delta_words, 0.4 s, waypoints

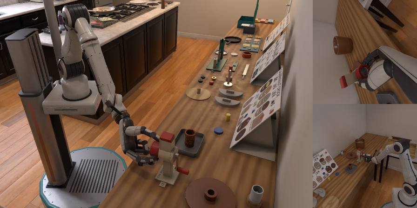R -7 665 733, 90 -2 -44, -28 75 -60, 50, tips 21 28 176, 34 100 178, 9 100 178, -14 61 80, -31 59 73. Base. Camera 789, 0 53 85, 100 0 0

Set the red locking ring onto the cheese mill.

R up 1 near 1 tipaway 1 close 6t500500500i500500500m500500500r500500500l501499501 B500500500
